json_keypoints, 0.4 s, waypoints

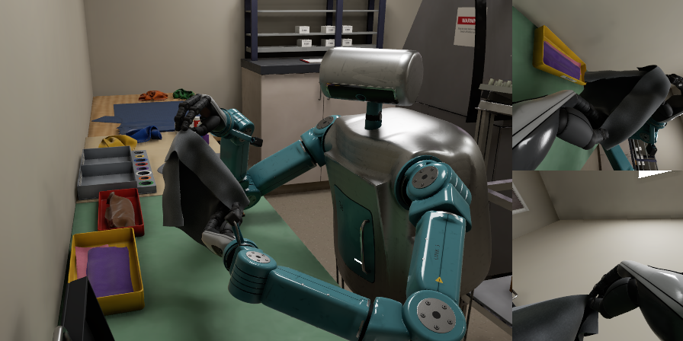R 561 36 359, 68 67 -31, 22 21 95, 0, tips 16 43 122, 20 56 125, 4 53 124. L 485 109 207, -50 -80 33, -65 60 46, 0, tips 16 -39 124, 22 -54 125, 5 -54 124. Base. Camera 701 1020 589, -27 -91 -31, -96 28 0
{"right": {"points": [479.2, -44.2, 396.1, 558.3, 33.8, 349.5, 562.8, 38.0, 368.5], "thumb": [16.1, 43.3, 122.5], "index": [20.5, 56.1, 125.0], "middle": [4.2, 53.0, 124.1]}, "left": {"points": [544.9, 205.2, 167.8, 478.1, 115.3, 211.8, 491.2, 103.3, 202.6], "thumb": [16.1, -39.1, 123.6], "index": [21.7, -54.0, 124.8], "middle": [4.5, -53.6, 124.2]}, "base": [0.0, 0.0, 0.000]}

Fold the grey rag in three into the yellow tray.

{"right": {"thumb": [17.1, 57.3, 116.5], "index": [20.2, 44.7, 120.9], "middle": [4.5, 50.9, 122.6]}, "left": {"points": [545.9, 208.5, 168.0, 478.8, 118.7, 212.1, 491.9, 106.6, 202.9], "thumb": [16.8, -56.1, 116.5], "index": [20.3, -42.2, 119.8], "middle": [3.9, -50.0, 122.7]}, "base": [0.0, 0.2, 0.000]}
